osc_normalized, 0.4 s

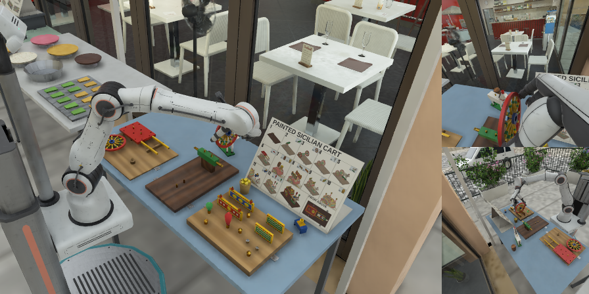R 583 -185 258, -10 61 -78, 99 13 -3, 87, tips 21 -6 177, 21 140 179, 9 65 89, -14 61 80, -31 59 72. Base. Camera -170 -1114 1048, 50 64 -59, 80 -59 3

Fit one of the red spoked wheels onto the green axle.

[0.018, -0.021, -0.568, 0.086, -0.002, 0.010, -0.05, 0.000, 0.000, 0.000, 0.000, 0.000, 0.000, 0.000, 0.000, 0.000, 0.000, 0.000, 0.000, 0.000, 0.000, 0.000, 0.000, 0.000, 0.000]
